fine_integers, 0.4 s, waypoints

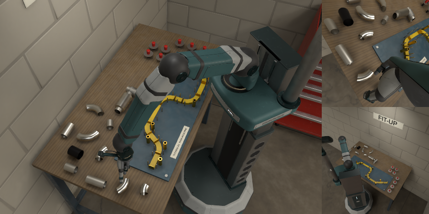R 622 59 969, 32 51 -80, -43 -68 -60, 37, tips 15 11 125, 16 82 125, 6 44 75. Base. Camera 702 602 2162, -26 -54 -80, -90 43 0
62181,5916,96900,-24126,6963,-2339,3657,1526,1143,12456,1559,8246,12547,614,4353,7477,0,0,0

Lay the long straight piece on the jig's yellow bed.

62105,5895,96951,-24122,6960,-2356,3647,1526,1109,12457,1562,8267,12548,616,4355,7489,5203,19,98
